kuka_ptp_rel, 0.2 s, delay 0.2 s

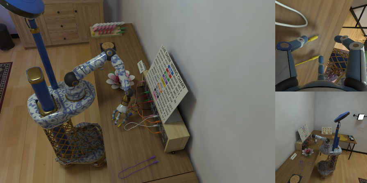R joints -6 67 -58 111 31 45 138, 268 -325 54, -52 -25 -82, -82 40 40, 81, tips 0 -48 146, 42 24 147, -42 24 146. Torso joints 590. Base. Camera -140 -1165 1430, 38 56 -74, 86 -52 5

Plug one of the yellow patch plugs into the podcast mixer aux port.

PTP_REL {A1 -0.76, A2 -0.23, A3 -0.11, A4 0.35, A5 0.98, A6 -1.30, A7 0.90}
GRIP(81.2)
